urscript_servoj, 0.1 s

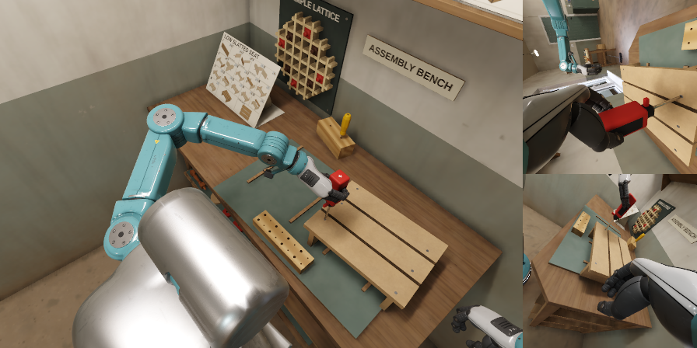R joints 90 81 -75 96 116 -71 -48, 450 -398 203, 0 0 -100, 51 86 0, 17, tips 15 30 124, 24 63 125, 7 63 125. L joints 114 41 -101 109 91 -26 -56, 542 30 285, 77 -24 -59, 32 95 3, 36, tips 13 -21 124, 22 -73 126, 5 -71 125. Torso joints 315. Base. Camera 21 -173 959, 47 44 -77, 68 -73 0
servoj([1.5641, 1.4206, -1.3175, 1.6700, 2.0323, -1.2450, -0.8370]) # right
rq_move(209) # right
set_thumb([0.015, 0.030, 0.124]) # right
set_index([0.024, 0.063, 0.125]) # right
set_middle([0.007, 0.063, 0.125]) # right
servoj([1.9838, 0.7165, -1.7674, 1.9073, 1.5958, -0.4496, -0.9691]) # left
rq_move(160) # left
set_thumb([0.013, -0.021, 0.124]) # left
set_index([0.022, -0.073, 0.126]) # left
set_middle([0.005, -0.071, 0.125]) # left
set_torso([0.315])
set_base([0.000, 0.000, 0.0000])

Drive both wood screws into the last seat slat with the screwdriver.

servoj([1.5653, 1.4151, -1.3172, 1.6642, 2.0310, -1.2477, -0.8362]) # right
rq_move(207) # right
servoj([1.9569, 0.7117, -1.7743, 1.8936, 1.6296, -0.4565, -1.0237]) # left
rq_move(201) # left
set_thumb([0.020, -0.057, 0.111]) # left
set_index([0.021, -0.052, 0.120]) # left
set_middle([0.006, -0.053, 0.118]) # left
